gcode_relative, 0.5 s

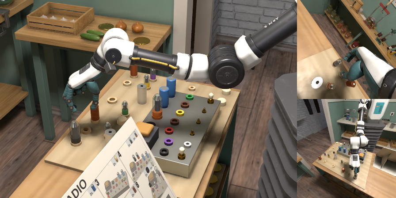R 654 -258 143, 0 1 -100, 100 7 0, 41, tips 15 19 124, 24 75 126, 6 75 125, -10 40 66, -21 39 59. Base. Camera 483 873 882, -2 -85 -53, -100 2 0

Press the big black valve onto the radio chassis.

G91 G1 X26.1 Y6.9 Z-12.2 A-0.2 B0.1 C0.2 S40.9
